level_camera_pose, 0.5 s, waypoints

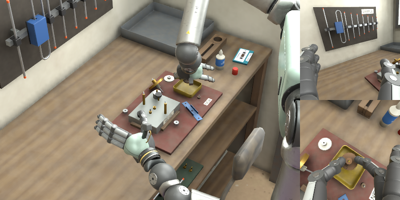R 134 1180 1498, 5 79 61, 99 -9 4, 17, tips 0 -18 145, 23 91 138, 0 17 147, -23 88 140. L -97 1025 1099, -51 -14 85, 81 24 53, 126, tips 0 76 145, 23 -74 147, 0 -74 147, -23 -74 147. Base. Camera 1249, -1 65 76, 100 1 0
R533795625505579561599491504017t500500500i500500500m500500500r500500500 L476756525449486585581524553126t500500500i500500500m500500500r500500500 B500500500

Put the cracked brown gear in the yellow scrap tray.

R533801624508580560600490500003t500505499i500503497m500493498
